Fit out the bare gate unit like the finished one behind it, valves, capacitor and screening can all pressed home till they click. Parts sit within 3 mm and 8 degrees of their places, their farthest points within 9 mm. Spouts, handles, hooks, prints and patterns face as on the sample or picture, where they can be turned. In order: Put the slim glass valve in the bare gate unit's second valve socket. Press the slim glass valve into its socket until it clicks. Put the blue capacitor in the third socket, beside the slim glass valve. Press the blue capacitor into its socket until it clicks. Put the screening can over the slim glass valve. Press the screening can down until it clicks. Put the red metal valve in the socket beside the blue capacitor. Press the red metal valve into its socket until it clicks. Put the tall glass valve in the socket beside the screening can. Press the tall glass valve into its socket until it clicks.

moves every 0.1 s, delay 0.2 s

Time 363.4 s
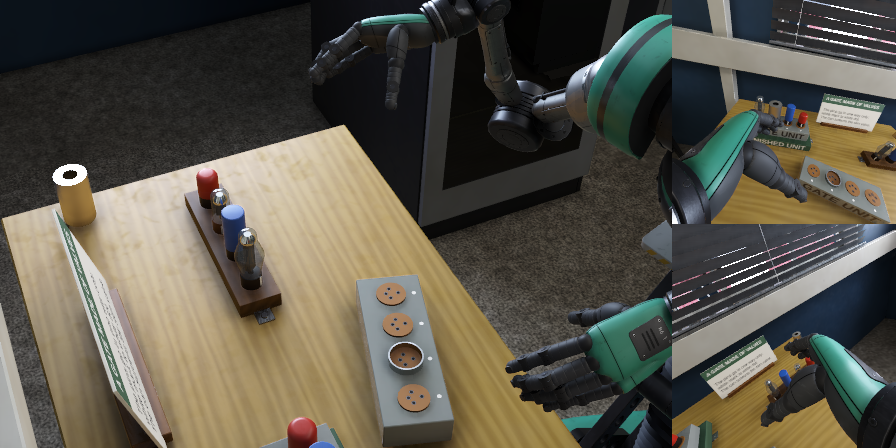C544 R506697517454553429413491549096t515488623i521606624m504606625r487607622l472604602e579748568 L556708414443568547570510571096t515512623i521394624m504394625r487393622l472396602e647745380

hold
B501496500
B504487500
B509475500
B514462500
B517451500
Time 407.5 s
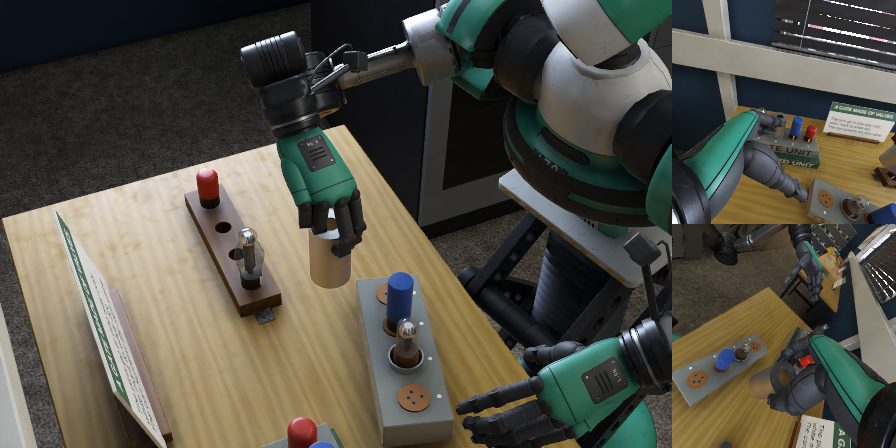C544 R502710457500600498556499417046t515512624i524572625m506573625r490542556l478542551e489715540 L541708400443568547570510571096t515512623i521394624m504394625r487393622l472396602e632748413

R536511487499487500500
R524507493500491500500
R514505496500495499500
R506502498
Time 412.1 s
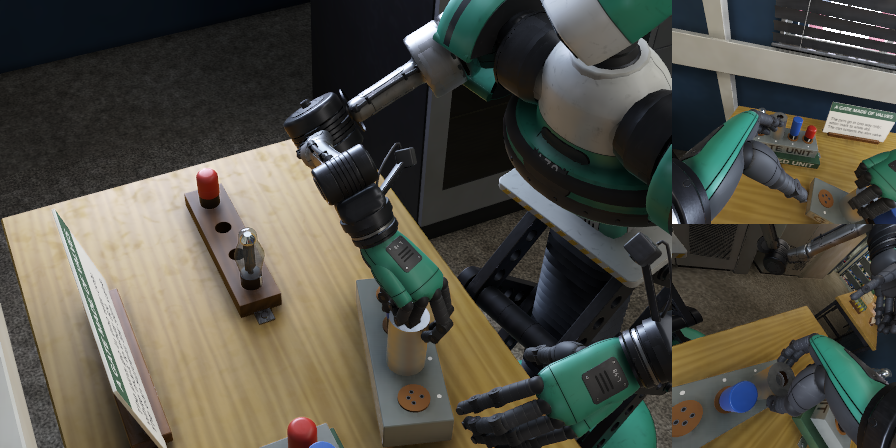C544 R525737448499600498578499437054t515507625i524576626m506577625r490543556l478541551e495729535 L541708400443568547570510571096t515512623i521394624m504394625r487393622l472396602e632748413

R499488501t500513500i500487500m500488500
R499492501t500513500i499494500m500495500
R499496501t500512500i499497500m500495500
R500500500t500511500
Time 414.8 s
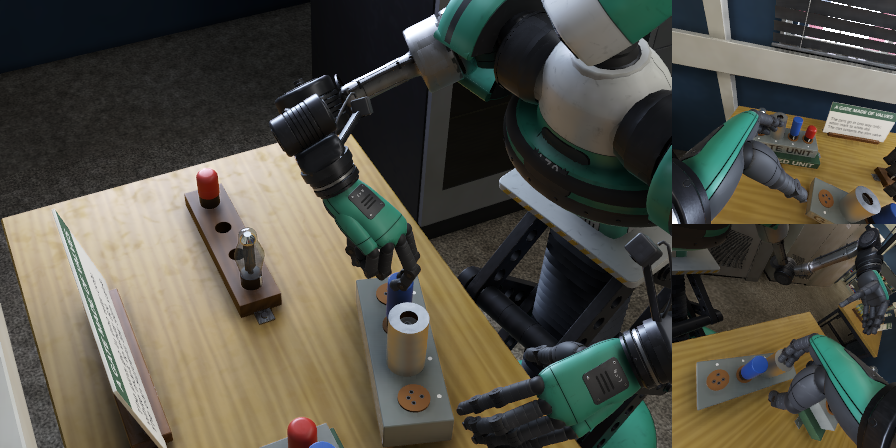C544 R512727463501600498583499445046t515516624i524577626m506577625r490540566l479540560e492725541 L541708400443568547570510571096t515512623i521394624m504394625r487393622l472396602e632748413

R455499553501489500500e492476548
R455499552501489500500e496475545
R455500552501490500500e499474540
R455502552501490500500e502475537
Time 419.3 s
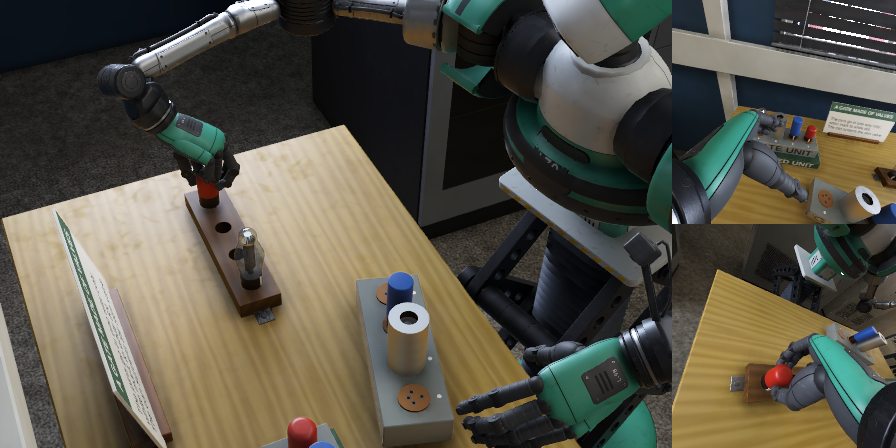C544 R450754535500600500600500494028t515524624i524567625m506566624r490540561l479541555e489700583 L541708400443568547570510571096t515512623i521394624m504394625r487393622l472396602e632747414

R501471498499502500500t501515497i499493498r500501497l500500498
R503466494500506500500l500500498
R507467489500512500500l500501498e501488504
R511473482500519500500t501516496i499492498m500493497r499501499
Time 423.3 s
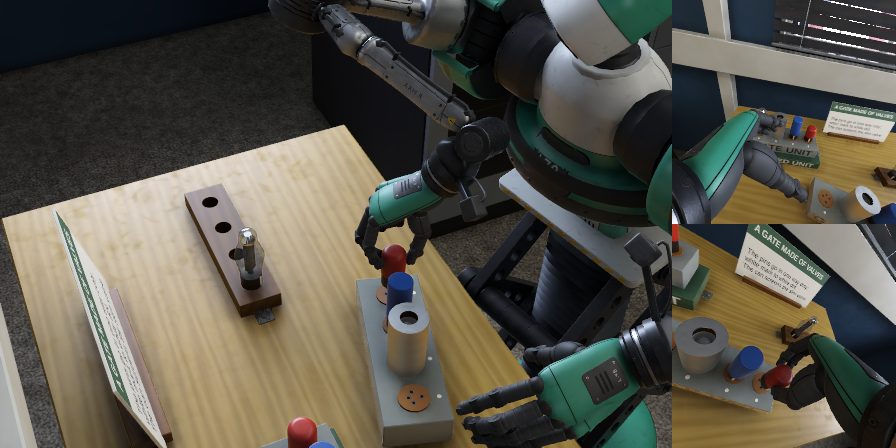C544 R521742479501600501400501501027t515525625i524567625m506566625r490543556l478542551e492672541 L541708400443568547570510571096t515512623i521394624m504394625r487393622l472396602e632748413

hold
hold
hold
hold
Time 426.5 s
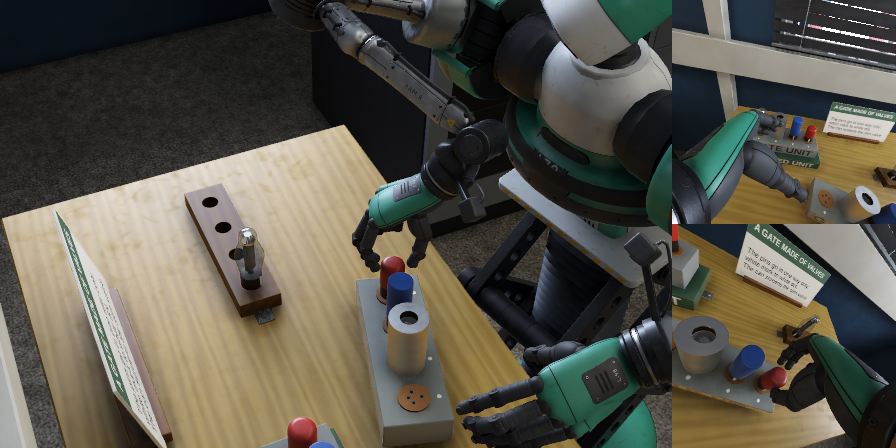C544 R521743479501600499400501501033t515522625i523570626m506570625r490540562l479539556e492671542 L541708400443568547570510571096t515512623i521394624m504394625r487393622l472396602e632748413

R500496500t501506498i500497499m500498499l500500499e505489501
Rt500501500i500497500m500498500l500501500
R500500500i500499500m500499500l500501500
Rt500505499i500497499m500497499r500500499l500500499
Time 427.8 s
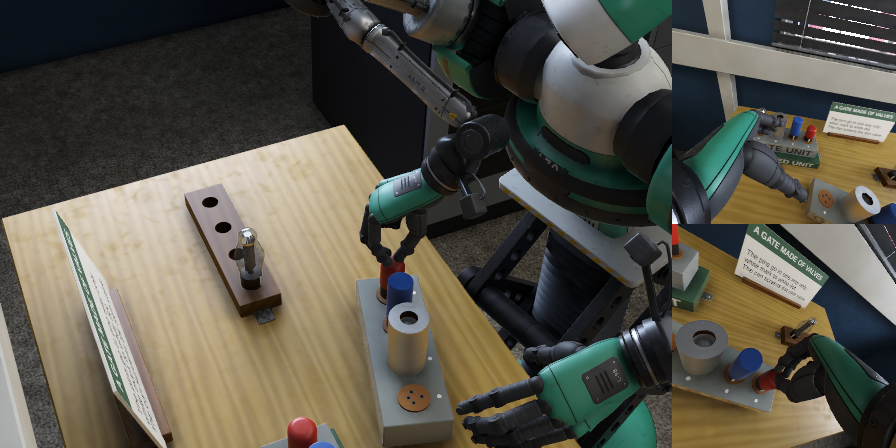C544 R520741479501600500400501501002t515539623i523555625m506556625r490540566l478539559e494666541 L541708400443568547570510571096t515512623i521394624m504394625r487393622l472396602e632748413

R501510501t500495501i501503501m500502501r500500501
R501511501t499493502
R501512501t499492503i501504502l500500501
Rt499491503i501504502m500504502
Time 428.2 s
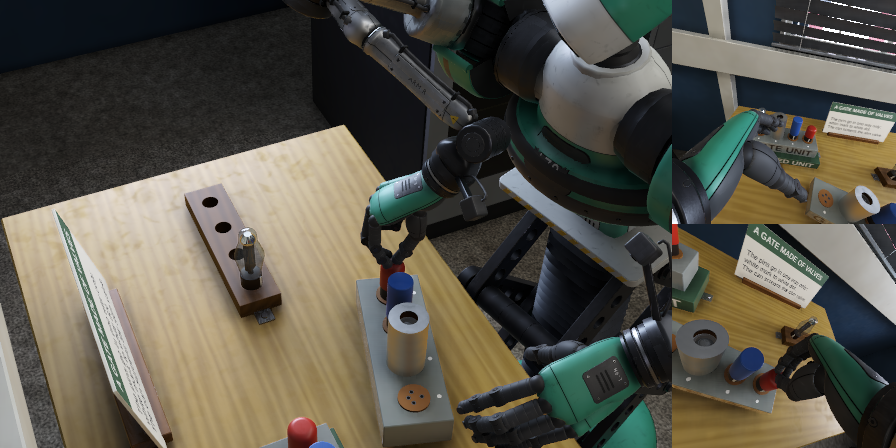C544 R520742479500600500400500501000t516542622i523555624m506555624r490540566l479539559e494666541 L541708400443568547570510571096t515512623i521394624m504394625r487393622l472396602e632748414

Rt499490503
Rt499488503i501505502
Rt499487503m501504502
Rt499483503i502509502m501507502
R501509501t498478502i502516502m501514502
R501504501t499483500i502524501m500521501
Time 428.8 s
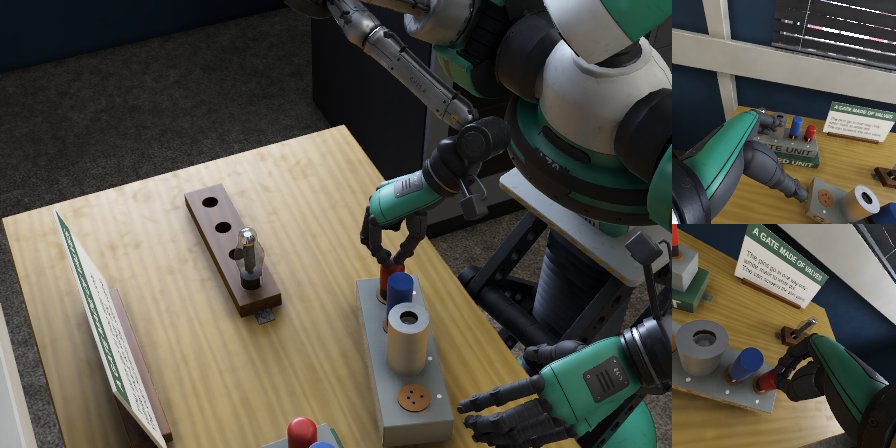C544 R520742479500600499400500501008t515533625i523555625m506557624r490540566l479539560e494666541 L541708400443568547570510571096t515512623i521394624m504394625r487393622l472396602e632748414

R500491501t500493499i502527501m500524501
R497477501t501500499i500512499m499516500
R488467503i499498499m500500499
R477469506i499493500m500493500
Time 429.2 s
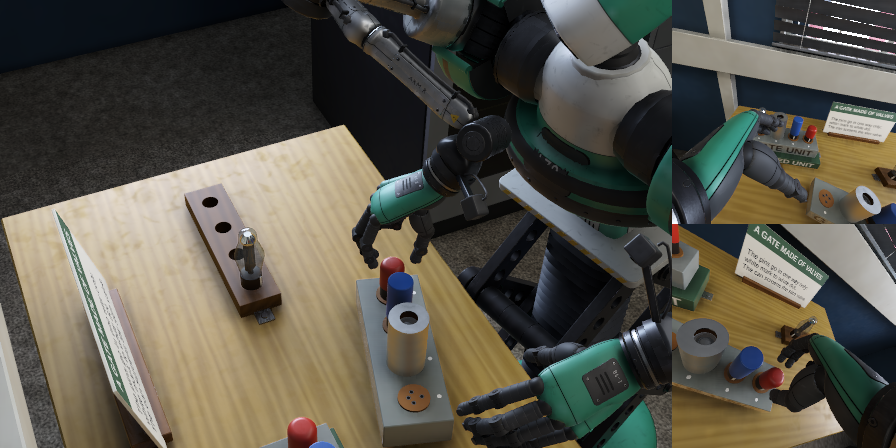C544 R520738479501600501400501501047t514519625i525581626m506581625r490540566l479539560e494665543 L541708400443568547570510571096t515512623i521394624m504394625r487393622l472396602e632748413

R460476510500499500500i499494500m500493500e496499541
R445485512e494506548
R436493514500499500500e494513548
R435499515500499500500m500499500e495518544
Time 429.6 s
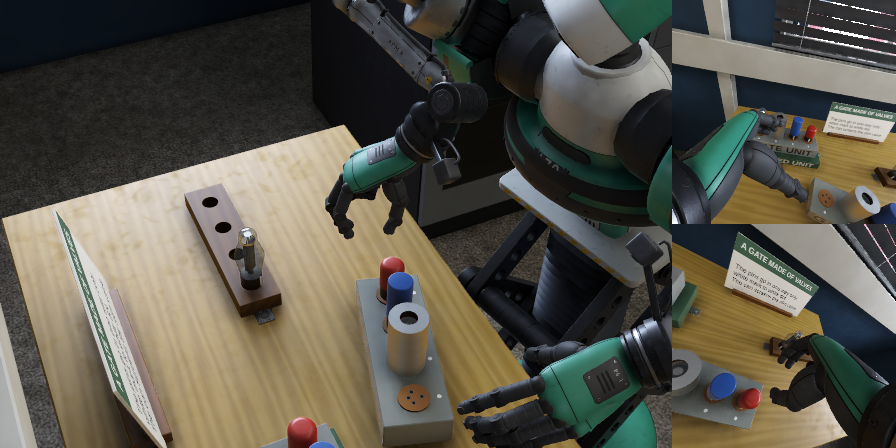C544 R505728483501600501400501500038t515520624i524573625m506574625r490540566l479539560e493665559 L541708400443568547570510571096t515512623i521394624m504394625r487393622l472396602e632748413

R438507515e497518536
R444513513500499501500
R454515510
R465514508500499501500
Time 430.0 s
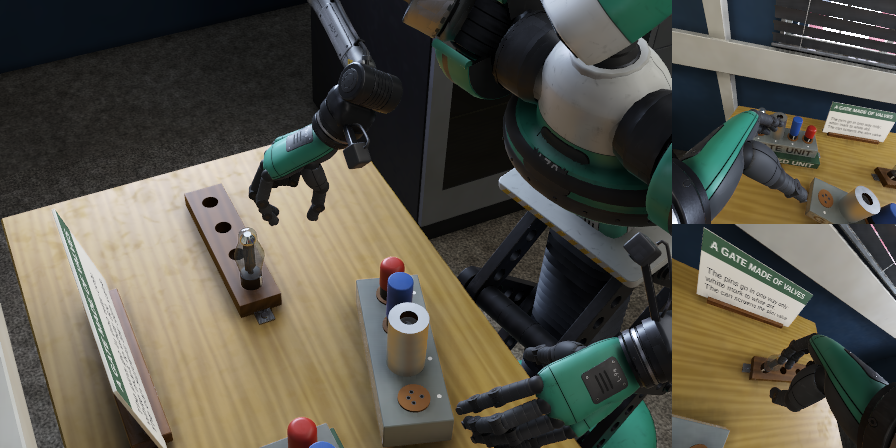C544 R480730489502600500400502499037t515521625i524573625m506573625r490540566l479539560e492672574 L541708400443568547570510571096t515512623i521394624m504394625r487393622l472396602e632748413

R478509505
R488504503
R496501501
R499501500
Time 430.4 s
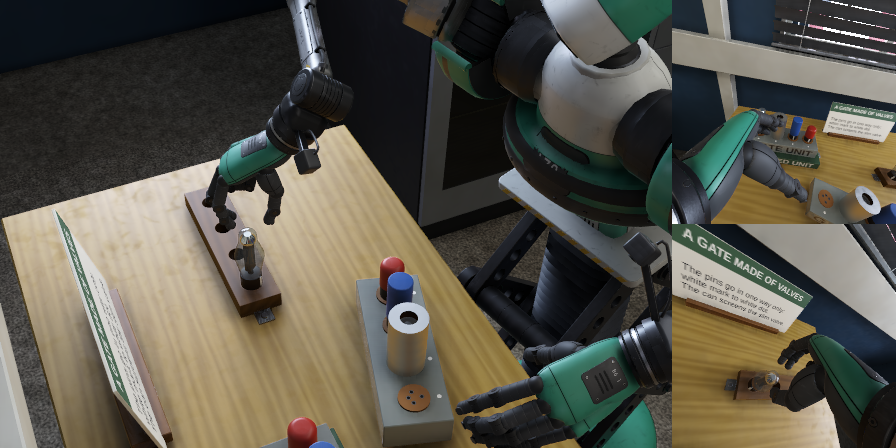C544 R470734491501600500400501498037t515521624i524573625m506573625r490540566l479539560e491676578 L541708400443568547570510571096t515512623i521394624m504394625r487393622l472396602e632748413

hold
hold
hold
hold
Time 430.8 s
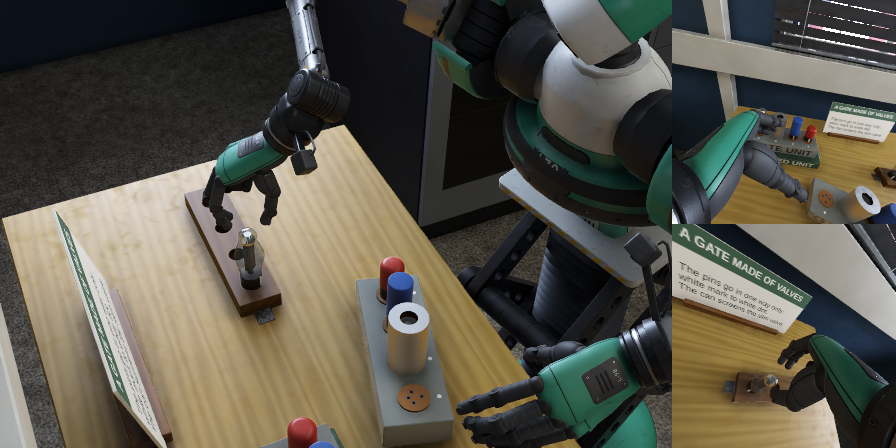C544 R469734491501600500400501498037t515521624i524573625m506573625r490540566l479539560e491676578 L541708400443568547570510571096t515512623i521394624m504394625r487393622l472396602e632748413

hold
R500502500
R500505500
R501511500
R501515500
R501516500
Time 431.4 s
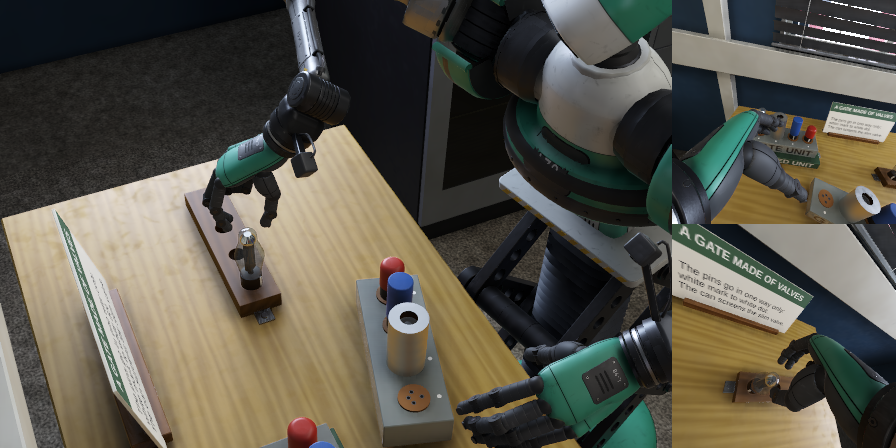C544 R469736491501600500400501498037t515521624i524573625m506573625r490540566l479539560e491677578 L541708400443568547570510571096t515512623i521394624m504394625r487393622l472396602e632748413

R500514500t500503500i500498500m500498500
R500510500t500505500i500496500m500495500
R500506500t500505500i500496500
Rt500505500i500496500m500495500e501496499
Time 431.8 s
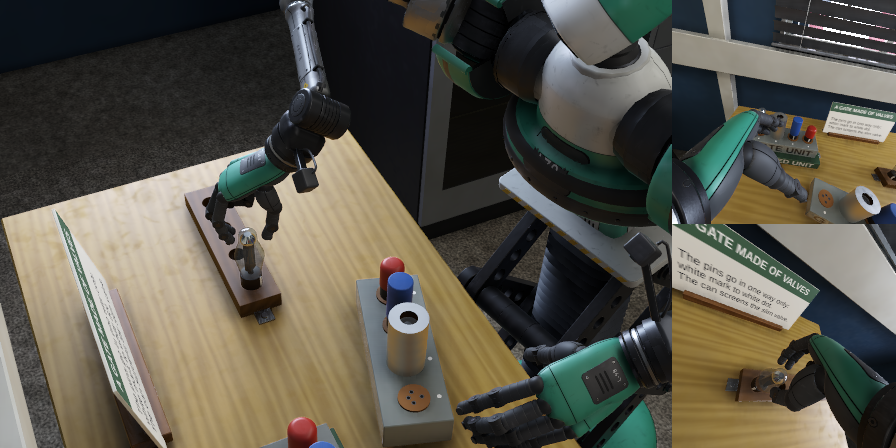C544 R469742491501600500400501498033t515523625i524571625m506571625r490540566l479539560e490679577 L541708400443568547570510571096t515512623i521394624m504394625r487393622l472396602e632748413

R500501501t500505500i500496500m500495500
Rt500505500i500496500m500495500
Rt500499500i500496500m500501500
Ri500498500
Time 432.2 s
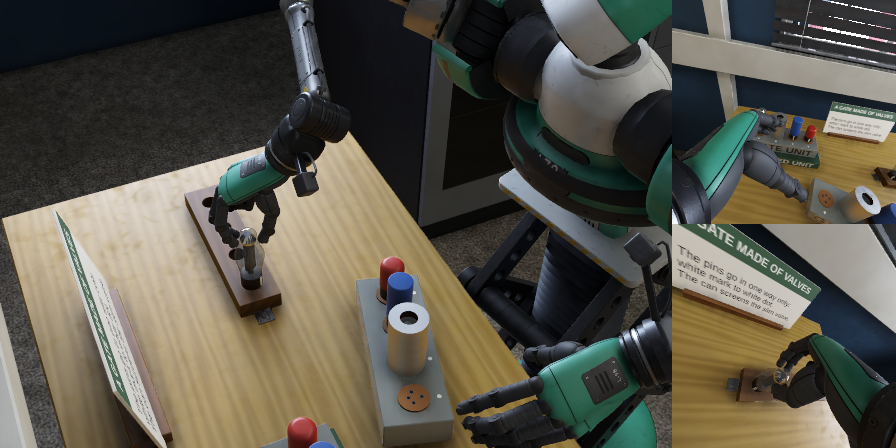C544 R469743491501600500400501498024t515527625i524566625m506566626r490540566l479539560e490678577 L541708400443568547570510571096t515512623i521394624m504394625r487393622l472396602e632748413

R500500500t500508498m500496499r500500499l500500499
Rt501516496i499496499m500492498r500500497l500500497
Rt501513497i499497499m500494498l501500497
Rt501512497i499495499m500494498r500500497
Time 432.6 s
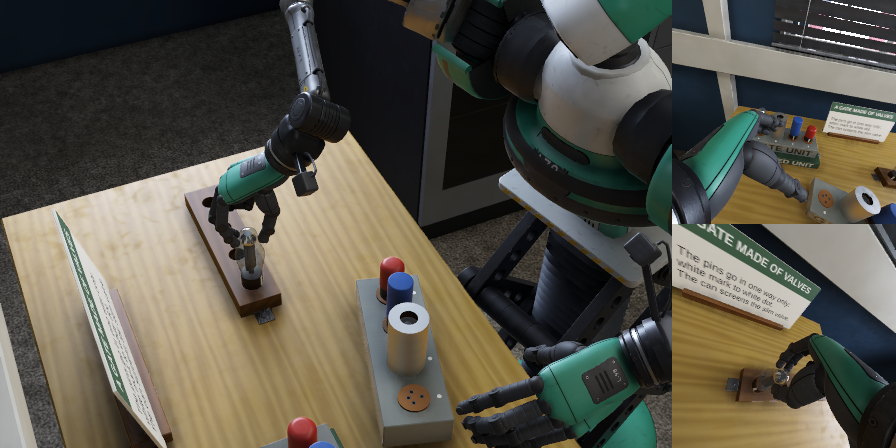C544 R469743491501600500400501498024t515527625i524565626m506566625r490540566l479539559e490678577 L541708400443568547570510571096t515512623i521394624m504394625r487393622l472396602e632748413

Rt501513497m500493498r500500497l501501497
hold
R500499500i499495498r500500497l500500498
R500498500t501512497r500500497l500500498
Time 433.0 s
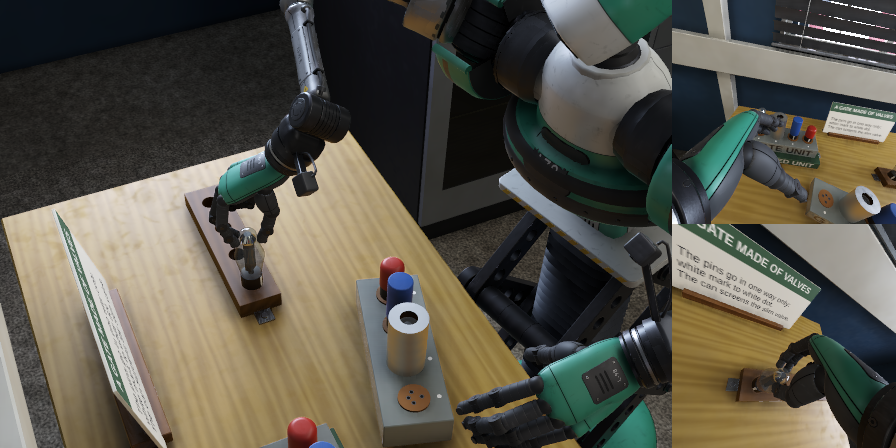C544 R469743491501600500400501498022t515528624i523565626m506566626r490540562l479540555e490678577 L541708400443568547570510571096t515512623i521394624m504394625r487393622l472396602e632748413

R500496500
R500492500
R500481499m499493497r500501498l500501498
R500471495500499500500
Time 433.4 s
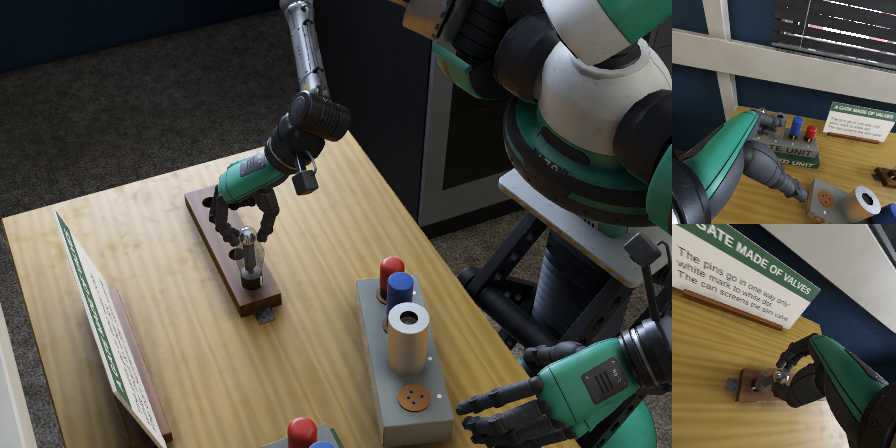C544 R469742491501600500400501498022t516528625i523566625m507566626r491540559l479540553e490678577 L541708400443568547570510571096t515512623i521394624m504394625r487393622l472396602e632748413

R501465483500497500500
R502467468500495500500t500513496m500493497r499501499l500501499
R505473452500492500500t500515496i500494499m500492497e500481460
R511481442500490500500t501516495i500493498m500491496r499502499
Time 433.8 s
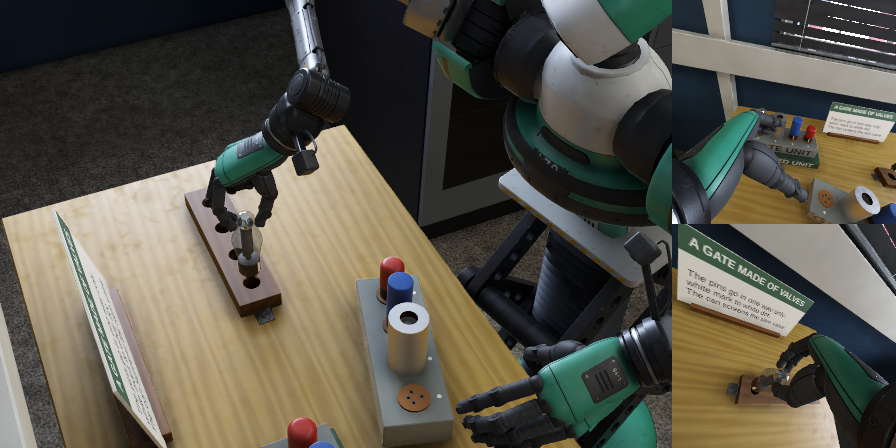C544 R469730487501600500400501495022t516528625i523565625m506566625r491541557l479541551e491675575 L541708400443568547570510571096t515512623i521394624m504394625r487393622l472396602e632748413

R518488442500489500500t501517495i499492498
R525495446500488500500
R531498452500488500500e506495460
R535499456499488501500e508495464
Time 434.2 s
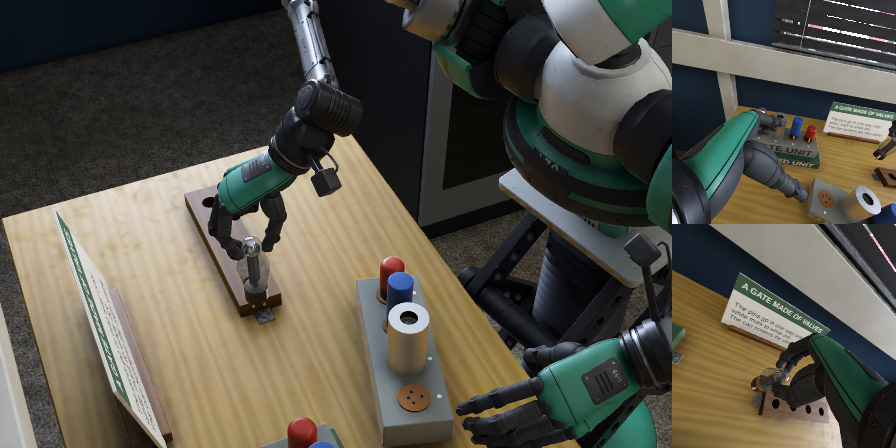C544 R476724461501600501402501479022t515529624i524565625m506566625r490543556l478542551e491669553 L541708400443568547570510571096t515512623i521394624m504394625r487393622l472396602e632748413

R539500460499489501500e510495466
R542501462499489500500e510498468
R545502466499488499500e511499469
R549505470500488500500e512500470
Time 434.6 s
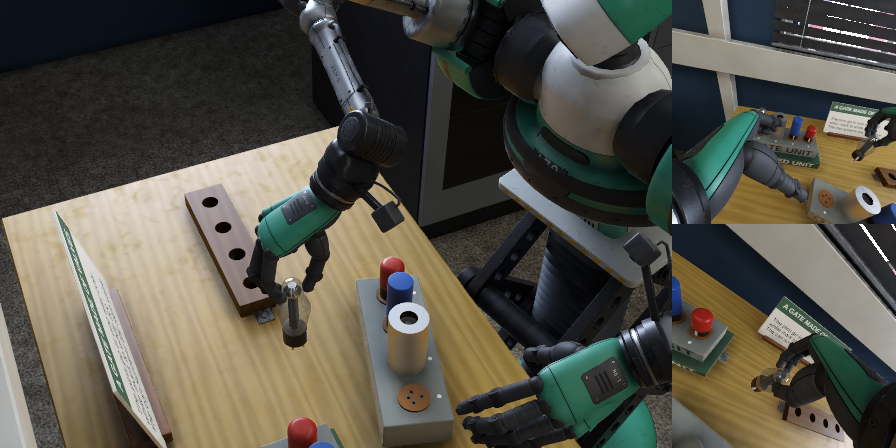C544 R491724444500600501407501463022t515529624i523565625m506566625r490543556l478542551e495667537 L541708400443568547570510571096t515512623i521394624m504394625r487393622l472396602e632748413

R552508478500489500500e512500473
R553510484499490500500e511501477
R549511491499492500500e510500482
R541510496500493500500e509499486
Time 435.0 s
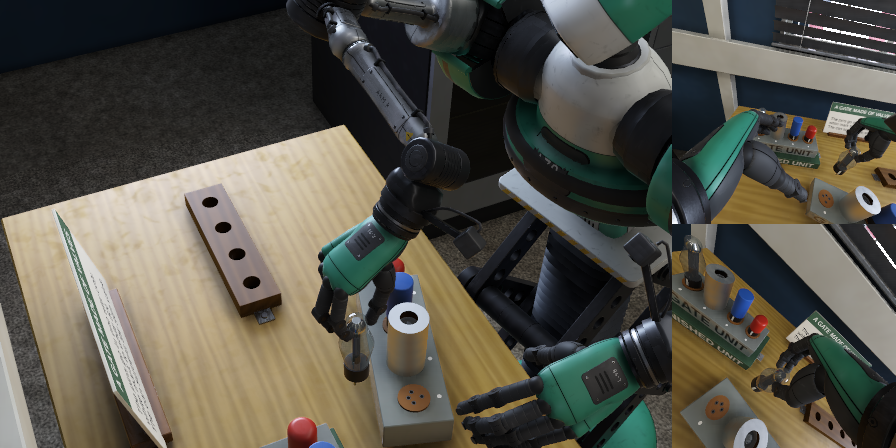C544 R512727434501600501414501449022t515529624i523565625m506566625r490543556l478542551e500667526 L541708400443568547570510571096t515512623i521394624m504394625r487393622l472396602e632747414

R529507499500495499500
R518504500
R508502501
hold
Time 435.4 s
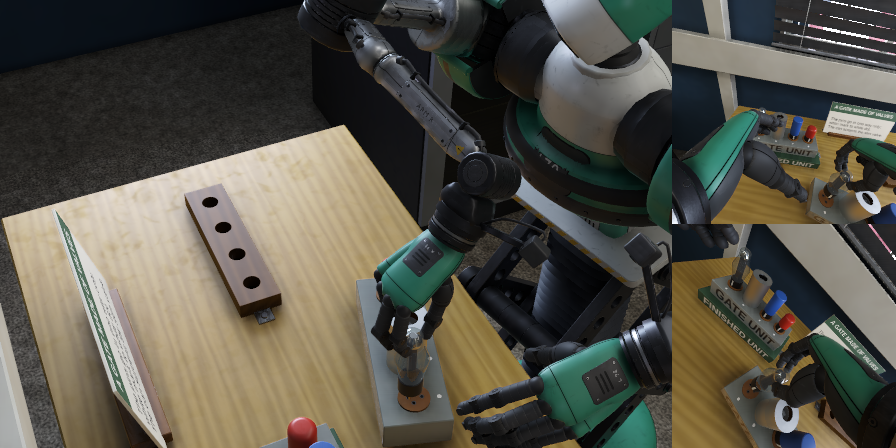C544 R525730433501600501418501443022t515529624i523565625m506566625r490543556l478542551e502667521 L541708400443568547570510571096t515512623i521394624m504394625r487393622l472396602e632748414

hold
hold
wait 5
R500500500500498501500
R501501500500497502500
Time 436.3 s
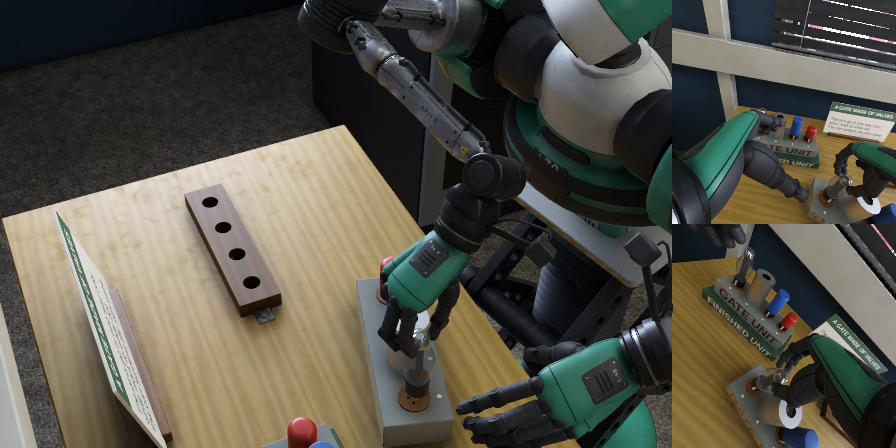C544 R526730433501600501418502443022t515529624i523565625m506566625r490543556l478542551e502667521 L541708400443568547570510571096t515512623i521394624m504394625r487393622l472396602e632748413

R501502501500497503500t500516495m500490496
R501503501501498502500
R501504501
R500504500
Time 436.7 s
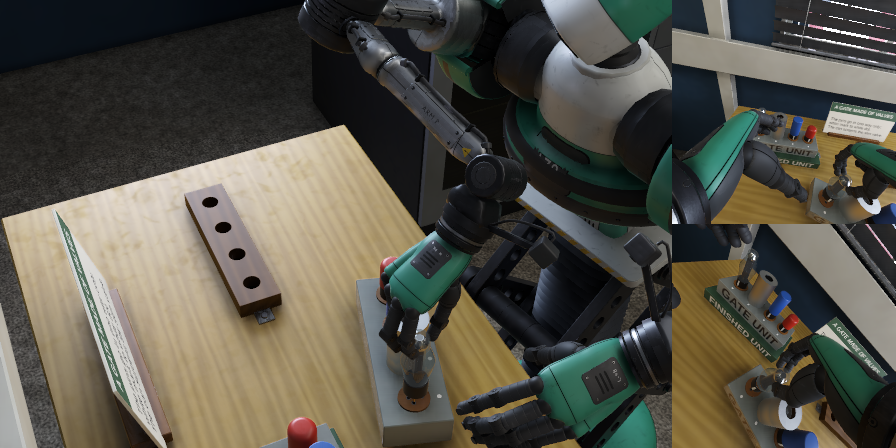C544 R526731433498600501420499440022t515529624i523565625m506566625r490543556l478542551e503667521 L541708400443568547570510571096t515512623i521394624m504394625r487393622l472396602e632748414

R500504500
R500504500
R500506501
R500508501
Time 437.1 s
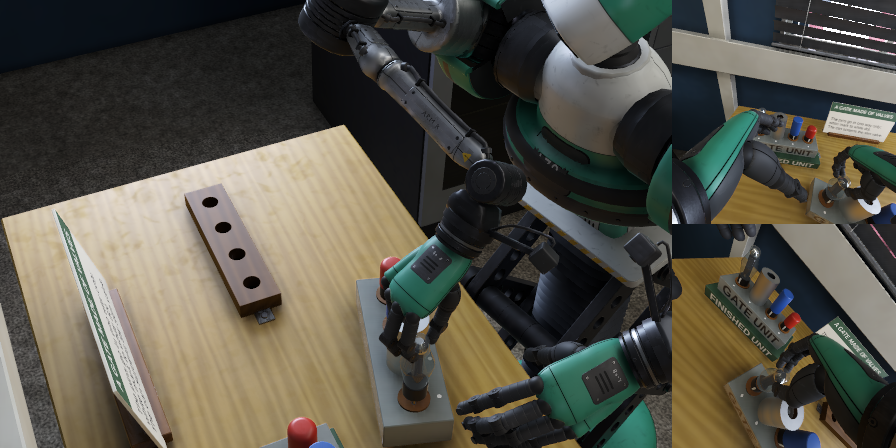C544 R526733433498600502420500440022t515529624i523565625m506566625r490543556l478542551e502668520 L541708400443568547570510571096t515512623i521394624m504394625r487393622l472396602e632748414

R500509500
R500509500
R500506500500500500500
hold
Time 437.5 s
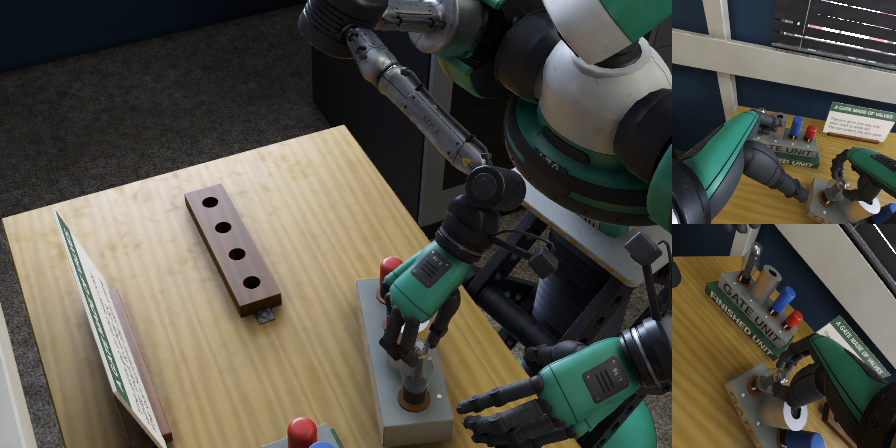C544 R526735433498600501420499440022t515528624i523565625m506566625r490543556l478542551e502669520 L541708400443568547570510571096t515512623i521394624m504394625r487393622l472396602e632747414

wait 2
R500504501t500508498i500496499m500495498
R500503501t500501500i500499500m500499500
R500501500t500499500i500501500m500501500
R500500500t500499500i500502500m500502500
R500498500t500498500i500503500m500503500
R500495501t500498500i500503500m500503500
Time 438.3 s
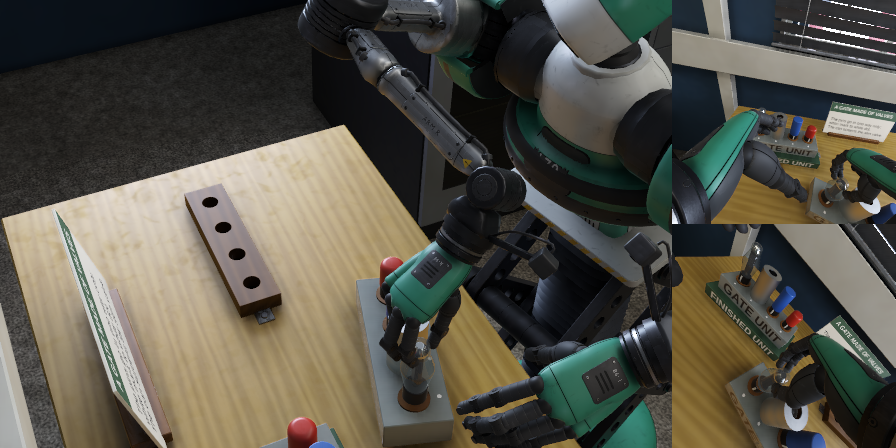C544 R526735433498600501420499440025t515527624i524566625m506567625r490543556l478542551e502669520 L541708400443568547570510571096t515512623i521394624m504394625r487393622l472396602e632748414

R499491500t500497500i500503500m500503500
R500488500499500499500t500503500i500497500m500497500r500498510l501497509
R500487500t500510500i500491500m500491500e500494505
R500488501500500499500t500512500i500489500m500488500e501494504
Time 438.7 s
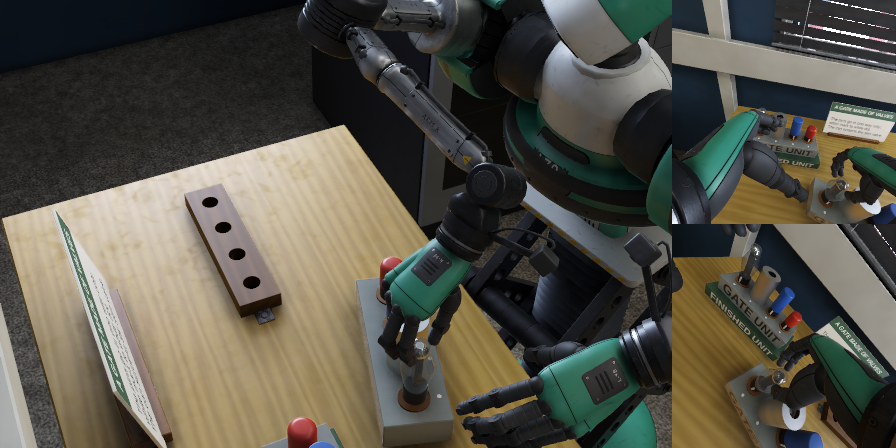C544 R526733433498600501420499440030t515524624i524569625m506570625r490543556l478541551e502668521 L541708400443568547570510571096t515512623i521394624m504394625r487393622l472396602e632748413

R500492500500500499500t500502500i500499500m500499500e501496502
R500496500t500507498i499497499m500497499r500500499l500501499
Rt500503500i500497500m500497500r500499500l500501500
Rt500505498i500496499m500496499
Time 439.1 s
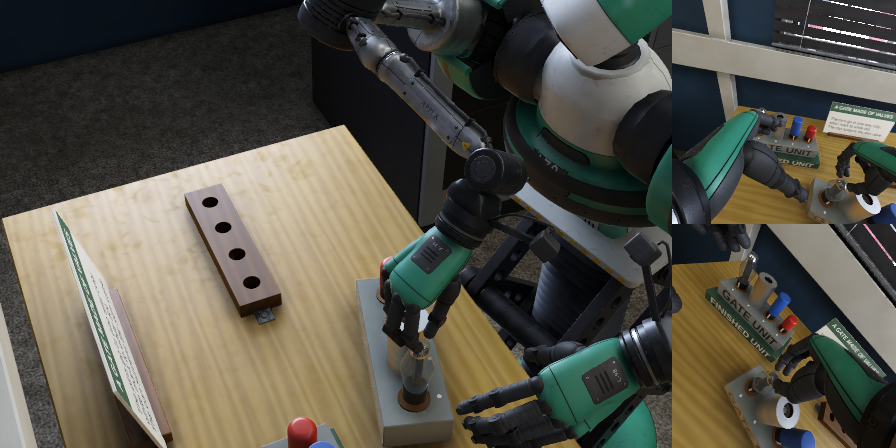C544 R526729433500600501420500440013t515533624i524561625m506562625r490541566l479538560e502666522 L541708400443568547570510571096t515512623i521394624m504394625r487393622l472396602e632747413

R500501500t501508497i499495498m500495498r500500498l500500498
Rt500499500i500501500m501500500r500500501l500500501
Rt500503500i500499500m500498500r500501500l501500500
Rt500507498i500496499m500496499r500501498l501500498
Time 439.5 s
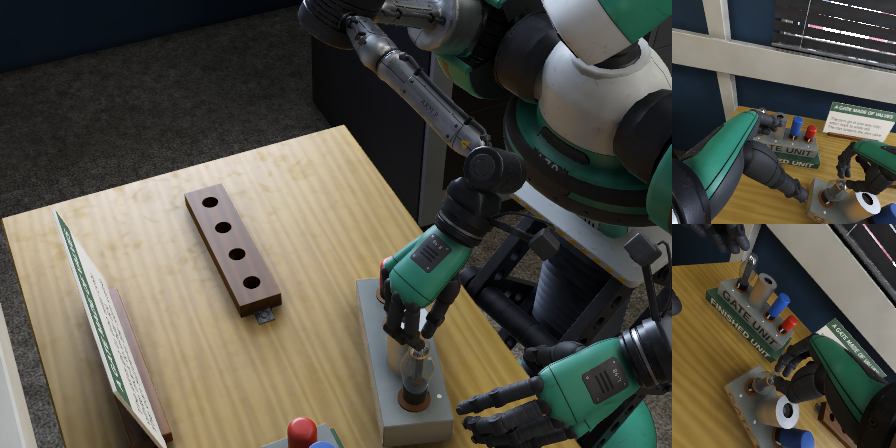C544 R526729433500600501420500440003t516539622i523557624m506557624r490540565l479539559e502666522 L541708400443568547570510571096t515512623i521394624m504394625r487393622l472396602e632748413

Rt501513495i499493498m499494497r500500497
R501503500t499494502i500503501m500502501r500500501l500500501
R501508500t500495502i500503501m500502501r500500502l500500502
R500510501t500492503i501503501m500503502r500500503
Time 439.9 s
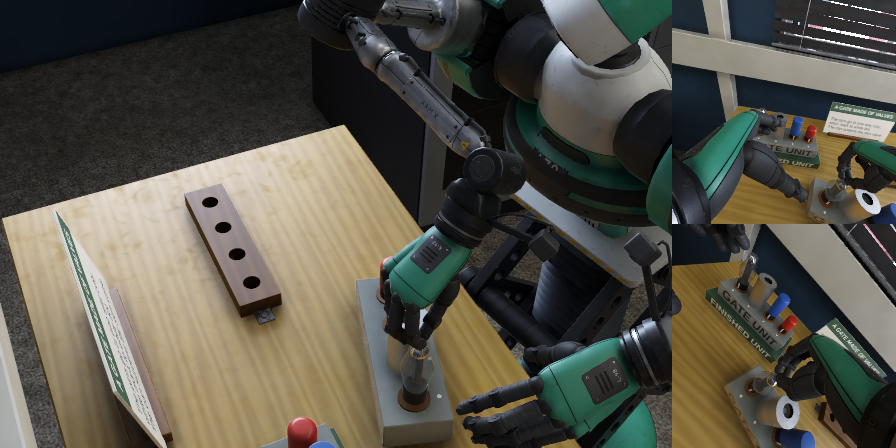C544 R526729433500600501420500440000t516545621i523554624m506554623r490541563l479539557e502666522 L541708400443568547570510571096t515512623i521394624m504394625r487393622l472396602e632748413

R500509501t500501500i500499500m500500501r500500501
R500512501t501508498i499496499m500498500r500500498l500500498
R500514501t502514495i499493498m500495498r500500497
R499515501r500500497l501500497
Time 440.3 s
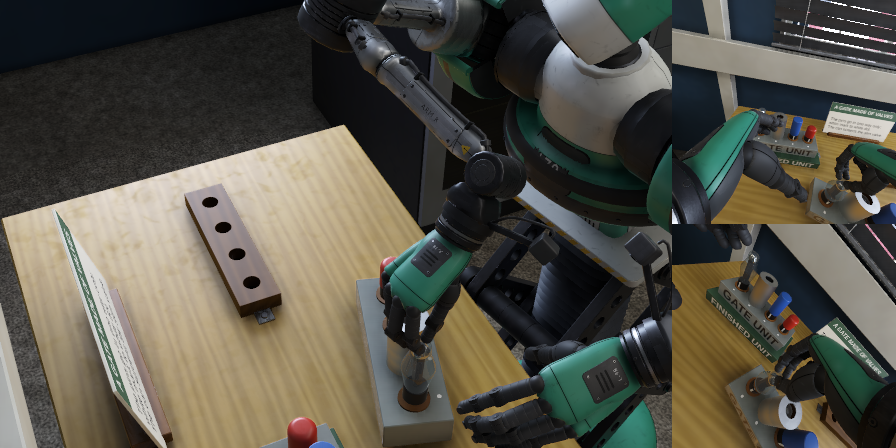C544 R526731433500600500420500440002t515539623i524557625m506555624r490540566l479539559e502667521 L541708400443568547570510571096t515512623i521394624m504394625r487393622l472396602e632748413

R499513500t501511496r500500497
R499513501t501507497i499497499m500499500r500500497l501501498
Rt501505498i499498499m500500501r500500497l500500498
Rt501503499i499499500m500501502r500500497l500500498
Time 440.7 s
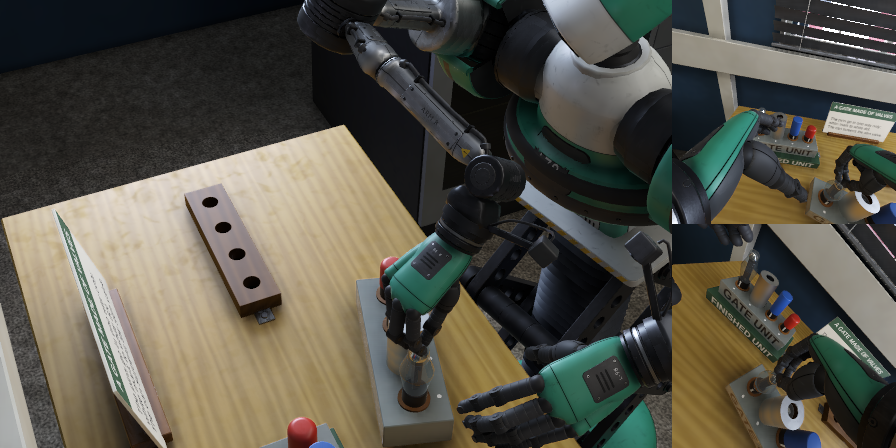C544 R526732433500600499420499440000t515544622i524554624m506551622r490540562l479539556e502668521 L541708400443568547570510571096t515512623i521394624m504394625r487393622l472396602e632748414

Rm500502502l500500498
Rr500500498
R499510501t501499500i500503500m501506502r500501500l501500500
R499505501t500490501i501510501m501513503r500500503l500500502
R499493501t500482502i501514502m501518504r500500504l500499506
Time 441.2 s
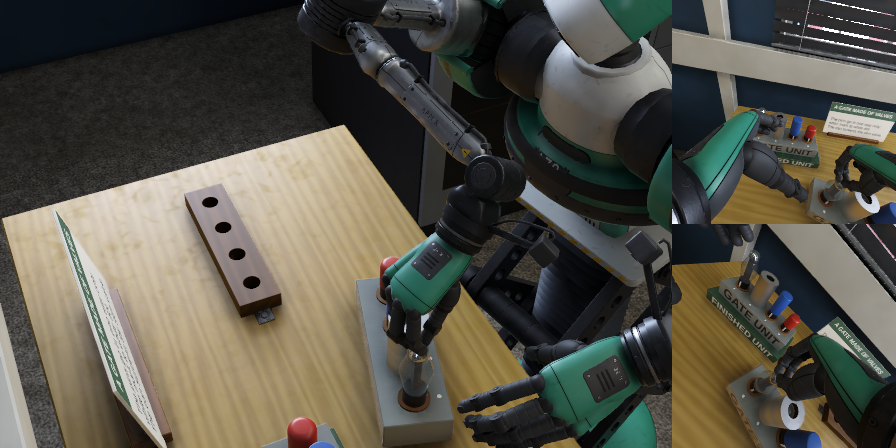C544 R526732433499600499420499440000t515543622i523554624m506550622r490540559l479540553e502668521 L541708400443568547570510571096t515512623i521394624m504394625r487393622l472396602e632748413

R499478502t500491502i500506502m500509504l500499505e503489505
R499463506497500503500t500492501i500505500m500509502r500500502e503482512
R500456513494500507500t500492500i500507500m500508500r500500502l500500502e503477519
R499459523491500512500t500486500i500514500m500514500r500500502
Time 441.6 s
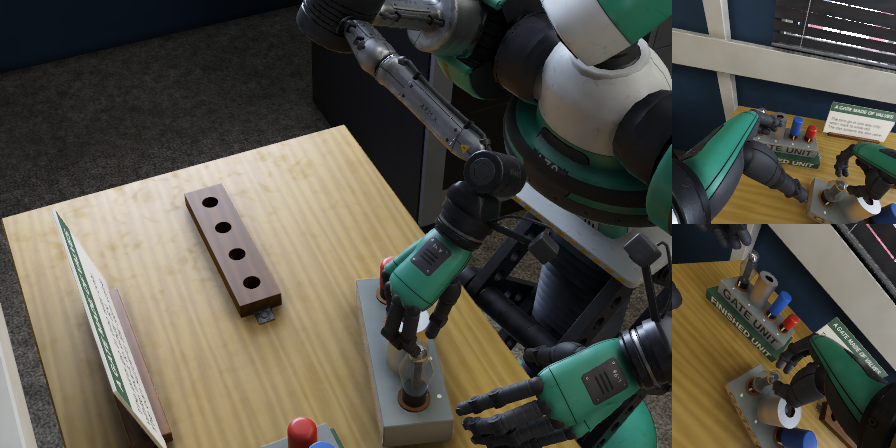C544 R526727434500600500420500440019t515530624i524564625m506564625r490540562l479539558e502664524 L541708400443568547570510571096t515512623i521394624m504394625r487393622l472396602e632748413

R498465530488500516500t500483500i500517500m500516500r500500502
R496477532486500518500t500482500i500517500m500517500r500500502
R496488530487500517500t500482500i500517500m500517500
R497498524490500514500t500482500i500515500m500517500
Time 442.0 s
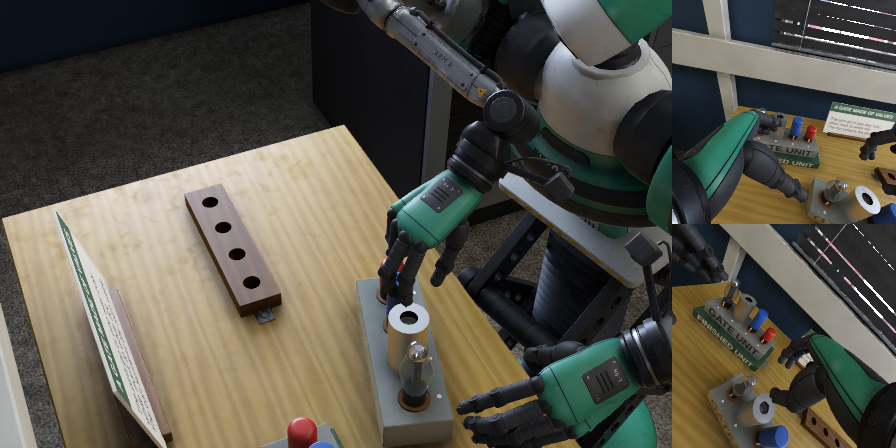C544 R525711443481597486422476442051t515515624i524580625m506580625r490540565l478539560e503655535 L541708400443568547570510571096t515512623i521394624m504394625r487393622l472396602e632748413

R498504517493500510500t500482499i500513500m500518500
R499505510496500506500i500509500e502495504
R500503505498500503500i500507499
R500501502i500504499
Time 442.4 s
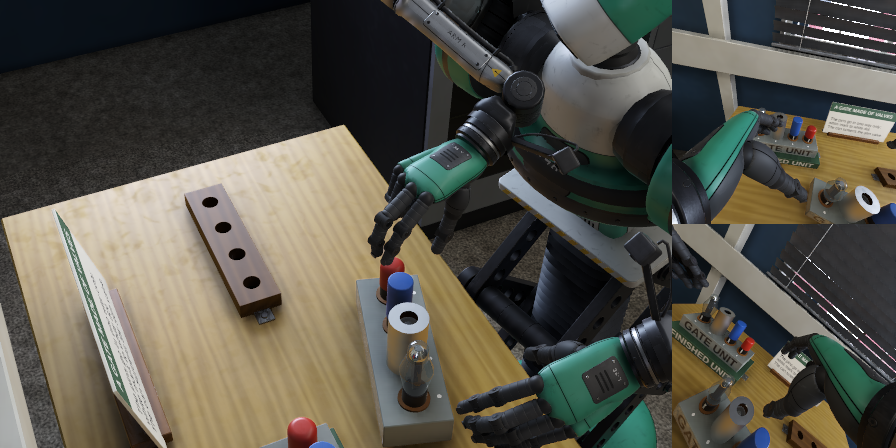C544 R523710452464589473429455446095t515491624i524600626m506603626r490540566l478539560e503653540 L541708400443568547570510571096t515512623i521394624m504394625r487393622l472396602e632748413

R500501501t500499500
hold
hold
hold
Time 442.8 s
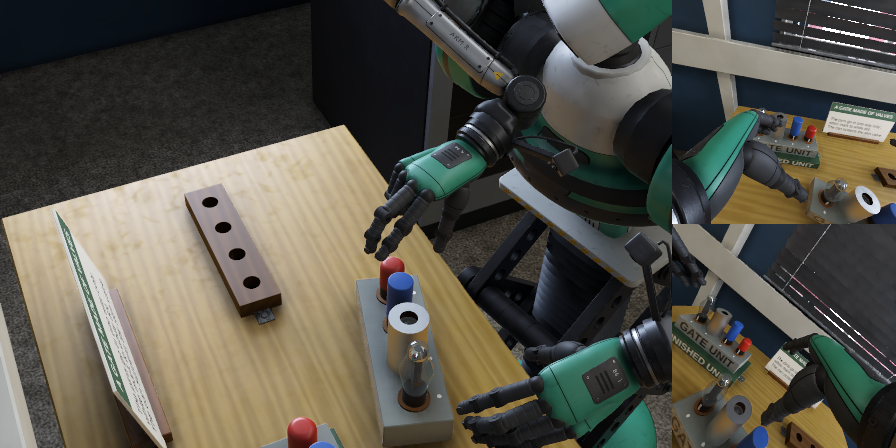C544 R523710452463588472430453447096t515488623i524605625m506606625r490540566l478539560e503653540 L541708400443568547570510571096t515512623i521394624m504394625r487393622l472396602e632748413

hold
hold
hold
hold
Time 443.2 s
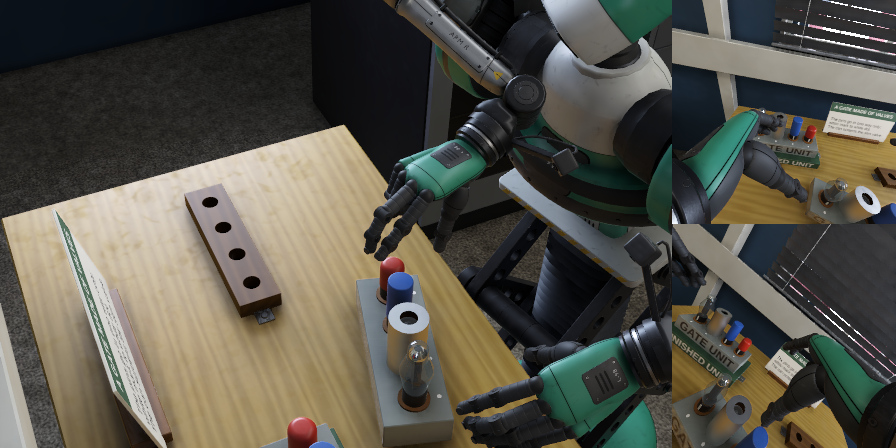C544 R523710452463588472429453447096t515488623i524605624m506606625r490540566l478539560e503653540 L541708400443568547570510571096t515512623i521394624m504394625r487393622l472396602e632748413

hold
hold
hold
hold
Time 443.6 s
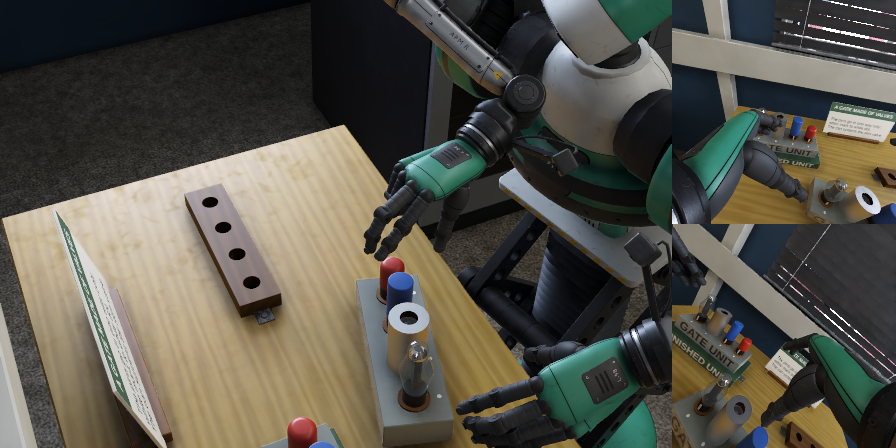C544 R522710452463588472429453447096t515488623i524605624m506606625r490540566l478539560e503653540 L541708400443568547570510571096t515512623i521394624m504394625r487393622l472396602e632748413

done
